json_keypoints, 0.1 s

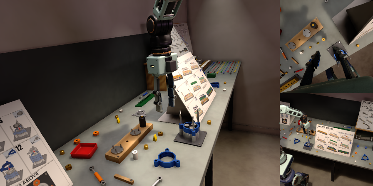R 444 -115 146, 0 0 -100, -37 -93 0, 54. Base. Camera 181 474 411, 50 -80 -31, -86 -49 -12
{"arm": {"points": [443.6, -115.2, 265.9, 457.6, -80.5, 146.0, 430.0, -149.1, 145.7]}, "base": [0.0, 0.0, 0.000]}

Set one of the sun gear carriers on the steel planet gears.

{"arm": {"points": [490.0, -97.4, 251.9, 512.8, -67.7, 132.0, 467.9, -126.5, 131.7]}, "base": [-0.1, 0.0, 0.000]}
